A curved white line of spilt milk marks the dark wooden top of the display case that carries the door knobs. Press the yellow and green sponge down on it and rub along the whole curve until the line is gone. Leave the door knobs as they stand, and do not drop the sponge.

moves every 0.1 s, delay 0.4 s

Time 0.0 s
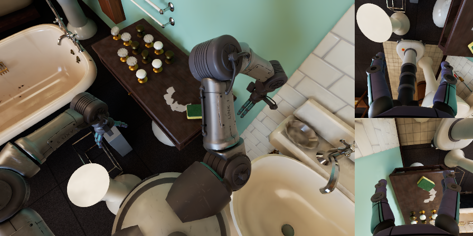C564 R563642334500600500425500434083t500450596i508549597m492549597e517571319 L446637304500600500575500566083t500550596i508451597m492451597e422583255

hold
R498500502500504501500
R494500505500510503500
R489502510499520506500
R484505516497530509500
R481509520496537511500
R480511521494540511500
R481513521492540511500
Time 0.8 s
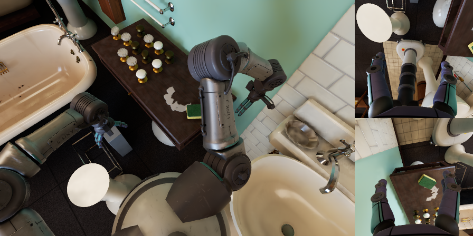C564 R561642335497600500418498443083t500450596i508549597m492549597e517571320 L446637304500600500575500566083t500550596i508451597m492451597e422583255

R481516520491540511500
R482518519489540511500
R483518518487539511500
R483519517485539511500
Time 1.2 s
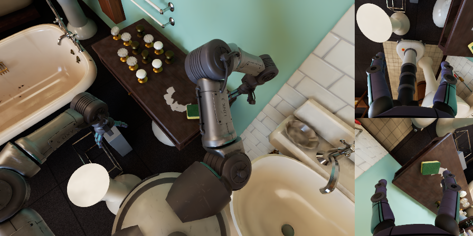C564 R551647345479598498402479502083t500450596i508549597m492549597e515580325 L446637304500600500575500566083t500550596i508451597m492451597e422583255

R483521517483538511500
R483522515482537511500
R483522513481537511500
R485521510481533510500
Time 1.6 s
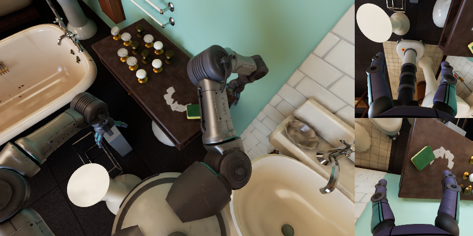C564 R543656353462592497425471560083t500450596i508549597m492549597e518588329 L446637304500600500575500566083t500550596i508451597m492451597e422583255

R487520507482527508500
R490515504486520506500
R494510502491514504500
R497505500495507502500
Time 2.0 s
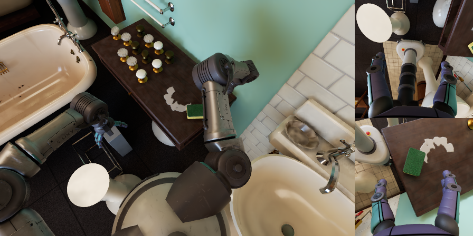C564 R535665359446584497471485595083t500450596i508549597m492549597e522598332 L446637304500600500575500566083t500550596i508451597m492451597e422583255

R499502500498503501500
hold
hold
hold
